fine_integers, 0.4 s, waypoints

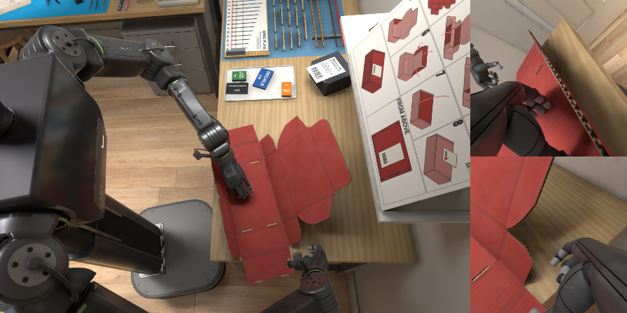R 518 -210 852, -46 39 -80, 88 32 -35, 42, tips 11 2 99, 13 76 99, 5 36 62, -8 34 55, -18 33 50. L 384 39 815, 26 1 -96, -11 99 -2, 66, tips 13 0 105, 18 -78 106, 3 -79 106, -10 -79 102, -24 -80 90. Base. Camera 409 -300 1723, -2 44 -90, 98 -16 -10
51751,-20958,85205,-15399,-19672,-277,4154,1110,233,9884,1268,7646,9947,521,3648,6225,-825,3395,5510,-1794,3319,4967,38438,3868,81519,-1618,28710,-96,6629,1260,9,10457,1758,-7822,10563,297,-7938,10555,-1042,-7935,10215,-2357,-8025,8974,0,0,0

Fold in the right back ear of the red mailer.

50084,-16345,84831,-15907,-19969,622,4161,1314,242,9886,1261,7687,9925,523,3650,6236,-832,3410,5481,-1764,3324,4931,38399,3995,80463,-1571,28762,-95,5140,1781,-1620,10470,1967,-7260,10680,302,-7920,10555,-1049,-8004,10221,-2361,-8023,8981,-3,4,4
